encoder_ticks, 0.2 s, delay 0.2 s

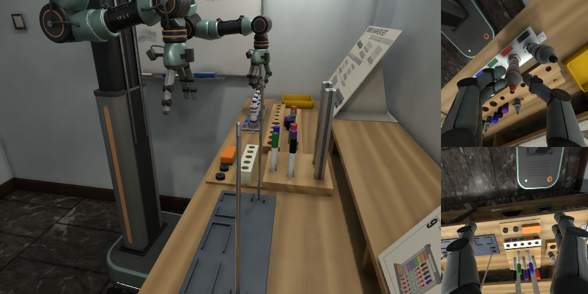R joints -31 2 134 1 -103 -89, 243 -241 998, 0 0 -100, 0 100 0, 126, tips 0 -75 146, 12 74 147, -12 74 147. L joints -11 13 107 13 -95 -123, 357 297 932, 0 0 -100, 60 80 0, 27, tips 0 22 146, 12 -22 147, -12 -22 146. Torso joints 930. Base. Camera 582 -932 1201, -29 87 -41, 95 31 -2
1690,2067,3578,2064,876,1037,126,0,-75,146,12,74,147,-12,74,147,1922,2198,3262,2196,966,646,27,0,22,146,12,-22,147,-12,-22,146,930,0,0,2048

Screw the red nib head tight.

1690,2067,3578,2064,876,1037,126,0,-75,146,12,74,147,-12,74,147,1920,2199,3265,2197,964,1251,30,0,24,146,12,-23,147,-12,-23,146,930,0,0,2048
